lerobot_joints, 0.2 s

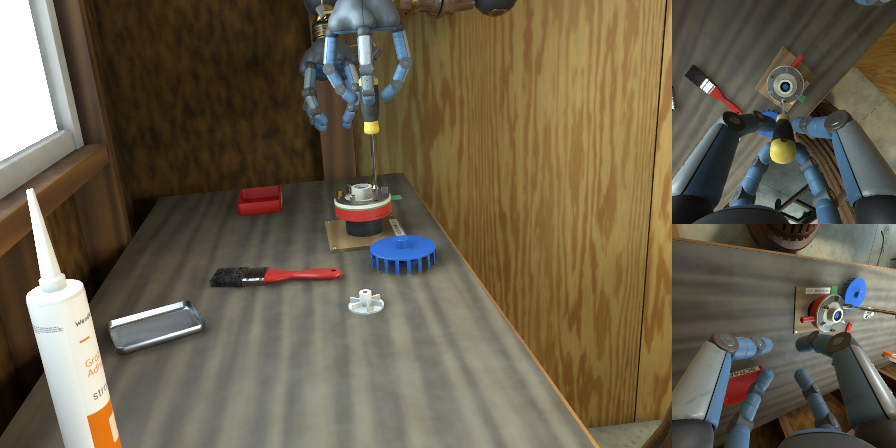R joints 79 68 -83 87 92 -89 -33, 632 -529 1142, 5 42 -91, 77 56 31, 53, tips 0 -36 178, 37 0 179, 0 36 179, -36 0 179. L joints -10 98 -106 76 102 -77 159, 607 -276 1226, 0 0 -100, -24 -97 0, 39, tips 0 29 178, 29 0 178, 0 -29 178, -30 0 178. Torso joints 565. Base. Camera 863 868 1383, -14 -94 -32, -98 18 -9
{"right_j1.pos": 79.3, "right_j2.pos": 68.1, "right_j3.pos": -83.1, "right_j4.pos": 87.0, "right_j5.pos": 92.0, "right_j6.pos": -89.5, "right_j7.pos": -32.8, "right_grip.pos": 27, "right_thumb_x.pos": 0.0, "right_thumb_y.pos": -36.3, "right_thumb_z.pos": 178.3, "right_index_x.pos": 36.5, "right_index_y.pos": -0.4, "right_index_z.pos": 178.8, "right_middle_x.pos": 0.1, "right_middle_y.pos": 36.4, "right_middle_z.pos": 178.6, "right_ring_x.pos": -36.3, "right_ring_y.pos": -0.4, "right_ring_z.pos": 179.0, "left_j1.pos": -9.7, "left_j2.pos": 98.4, "left_j3.pos": -105.8, "left_j4.pos": 75.8, "left_j5.pos": 102.1, "left_j6.pos": -76.6, "left_j7.pos": 159.1, "left_grip.pos": 20, "left_thumb_x.pos": 0.0, "left_thumb_y.pos": 29.4, "left_thumb_z.pos": 178.1, "left_index_x.pos": 29.4, "left_index_y.pos": 0.1, "left_index_z.pos": 178.3, "left_middle_x.pos": 0.2, "left_middle_y.pos": -29.4, "left_middle_z.pos": 177.9, "left_ring_x.pos": -29.6, "left_ring_y.pos": -0.1, "left_ring_z.pos": 178.0, "t1.pos": 564.9, "forward.pos": 0.0, "left.pos": 0.0, "turn_left.pos": 0.0}

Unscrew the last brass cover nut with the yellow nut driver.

{"right_j1.pos": 79.3, "right_j2.pos": 68.2, "right_j3.pos": -83.0, "right_j4.pos": 87.0, "right_j5.pos": 92.1, "right_j6.pos": -89.5, "right_j7.pos": -32.7, "right_grip.pos": 27, "right_thumb_x.pos": 0.0, "right_thumb_y.pos": -35.9, "right_thumb_z.pos": 178.2, "right_index_x.pos": 36.5, "right_index_y.pos": -0.3, "right_index_z.pos": 178.9, "right_middle_x.pos": 0.2, "right_middle_y.pos": 36.3, "right_middle_z.pos": 178.7, "right_ring_x.pos": -36.0, "right_ring_y.pos": -0.4, "right_ring_z.pos": 178.6, "left_j1.pos": -9.0, "left_j2.pos": 95.7, "left_j3.pos": -101.8, "left_j4.pos": 75.7, "left_j5.pos": 98.4, "left_j6.pos": -79.8, "left_j7.pos": 136.4, "left_grip.pos": 21, "left_thumb_x.pos": 0.0, "left_thumb_y.pos": 29.8, "left_thumb_z.pos": 178.1, "left_index_x.pos": 30.1, "left_index_y.pos": -0.2, "left_index_z.pos": 178.4, "left_middle_x.pos": 0.2, "left_middle_y.pos": -30.1, "left_middle_z.pos": 178.1, "left_ring_x.pos": -30.1, "left_ring_y.pos": 0.2, "left_ring_z.pos": 178.1, "t1.pos": 563.3, "forward.pos": -0.1, "left.pos": 0.1, "turn_left.pos": 0.0}
